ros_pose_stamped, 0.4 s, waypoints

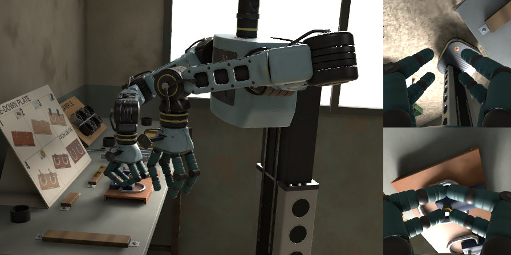R 380 -31 32, 0 0 -100, 74 -67 0, 0, tips 19 -7 108, 19 7 108, -19 10 110, -19 -10 110. L 340 337 171, 0 1 -100, 47 -88 -1, 33, tips 19 25 131, 19 -25 131, -19 -25 131, -19 25 131. Base. Camera 591 1291 546, -28 -93 -24, -96 28 4
right_pose: {position: {x: 0.3797, y: -0.0309, z: 0.0319}, orientation: {x: -0.915, y: -0.404, z: 0.001, w: 0.001}}
right_gripper: {position: 0.0000}
right_thumb: {thumb_x: 0.0186, thumb_y: -0.0075, thumb_z: 0.1079}
right_index: {index_x: 0.0186, index_y: 0.0066, index_z: 0.1081}
right_middle: {middle_x: -0.0186, middle_y: 0.0101, middle_z: 0.1098}
right_ring: {ring_x: -0.0186, ring_y: -0.0105, ring_z: 0.1099}
left_pose: {position: {x: 0.3404, y: 0.3367, z: 0.1706}, orientation: {x: -0.970, y: -0.243, z: 0.001, w: 0.005}}
left_gripper: {position: 0.0331}
left_thumb: {thumb_x: 0.0188, thumb_y: 0.0248, thumb_z: 0.1311}
left_index: {index_x: 0.0186, index_y: -0.0245, index_z: 0.1314}
left_middle: {middle_x: -0.0186, middle_y: -0.0249, middle_z: 0.1309}
left_ring: {ring_x: -0.0186, ring_y: 0.0245, ring_z: 0.1312}
base: {forward: 0.0000, left: 0.0000, turn_left: 0.000}

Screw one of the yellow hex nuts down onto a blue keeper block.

right_pose: {position: {x: 0.3812, y: -0.0322, z: 0.0314}, orientation: {x: -0.931, y: -0.366, z: -0.002, w: 0.001}}
right_thumb: {thumb_x: 0.0186, thumb_y: -0.0066, thumb_z: 0.1085}
right_index: {index_x: 0.0186, index_y: 0.0071, index_z: 0.1076}
right_middle: {middle_x: -0.0186, middle_y: 0.0069, middle_z: 0.1071}
right_ring: {ring_x: -0.0186, ring_y: -0.0064, ring_z: 0.1072}
left_pose: {position: {x: 0.3405, y: 0.3369, z: 0.1704}, orientation: {x: -0.970, y: -0.243, z: 0.001, w: 0.005}}
left_gripper: {position: 0.0333}
left_thumb: {thumb_x: 0.0188, thumb_y: 0.0244, thumb_z: 0.1311}
left_index: {index_x: 0.0186, index_y: -0.0246, index_z: 0.1313}
left_middle: {middle_x: -0.0186, middle_y: -0.0256, middle_z: 0.1308}
left_ring: {ring_x: -0.0186, ring_y: 0.0247, ring_z: 0.1307}
base: {forward: 0.0001, left: 0.0002, turn_left: 0.000}
